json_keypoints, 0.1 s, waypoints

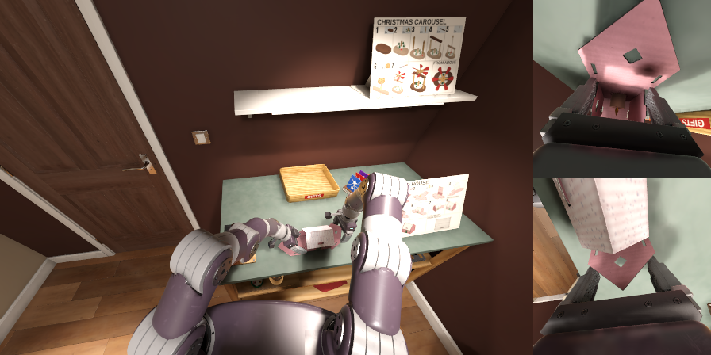R 487 -345 75, 0 0 -100, 99 15 0, 84. L 458 -158 20, 10 -66 -75, 99 15 0, 87. Base. Camera 23 1 860, 73 2 -68, 2 -100 0
{"right": {"points": [486.6, -344.9, 195.0, 435.7, -353.1, 74.8, 538.2, -337.1, 75.1]}, "left": {"points": [445.9, -78.9, 109.4, 510.5, -150.1, 20.0, 405.0, -165.8, 19.9]}, "base": [0.0, 0.0, 0.000]}

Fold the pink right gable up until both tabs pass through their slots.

{"right": {"points": [484.2, -326.1, 195.2, 433.7, -337.1, 75.1, 536.0, -320.2, 75.3]}, "left": {"points": [443.9, -79.5, 100.7, 507.5, -149.8, 10.0, 402.5, -164.6, 9.8]}, "base": [0.1, -0.2, 0.000]}
